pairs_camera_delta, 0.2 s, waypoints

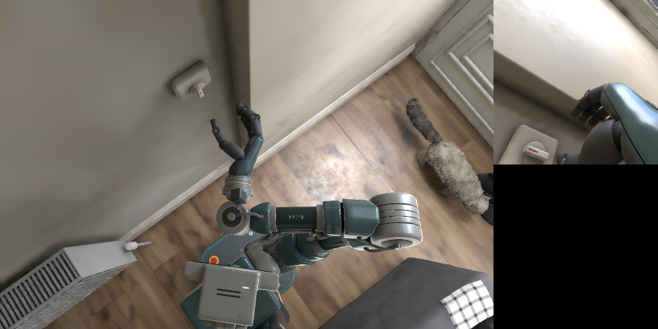R -40 -104 830, -54 -83 16, 84 -51 18, 50, tips 15 15 124, 21 79 125, 4 79 125, -12 80 122, -27 82 109. Camera 2137, -1 -15 -99

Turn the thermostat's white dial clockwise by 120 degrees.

position x=-11 y=+8 z=-2 rotation rx=+3.2 ry=+3.4 rz=-4.1 grip=+1 thumb thumb_x=+0 thumb_y=+0 thumb_z=+0 index index_x=+0 index_y=+0 index_z=+0 middle middle_x=+0 middle_y=+0 middle_z=+0 ring ring_x=+0 ring_y=+0 ring_z=+0 little little_x=+0 little_y=+0 little_z=+0
